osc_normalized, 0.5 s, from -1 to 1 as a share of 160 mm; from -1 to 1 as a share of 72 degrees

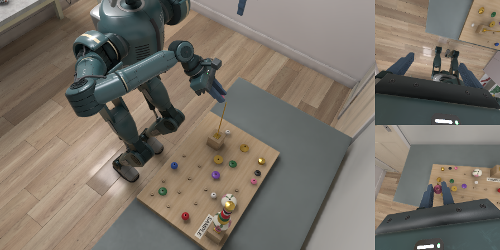R 495 -101 325, 66 24 -71, 34 -94 0, 21. L 391 213 456, 0 0 -100, 0 -100 0, 110. Base. Camera 741 -745 1118, -28 50 -82, 82 57 7

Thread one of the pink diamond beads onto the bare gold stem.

[0.097, 0.039, -0.085, 0.000, 0.000, 0.000, 0.67, 0.000, 0.000, 0.000, 0.000, 0.000, 0.000, -1.00, 0.000, 0.000, 0.000]
